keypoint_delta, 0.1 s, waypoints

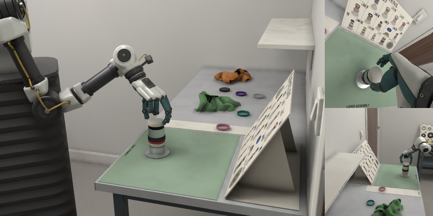R -36 472 1193, 1 100 1, 81 0 -59, 62, tips 15 8 125, 24 85 126, 6 85 125, -10 40 65, -22 40 58. Base. Camera 604, -1 34 94, 100 3 0

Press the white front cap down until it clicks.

R499495500497499502505499497t500500500i500500500m500499500r500500501l500500500 B500501500
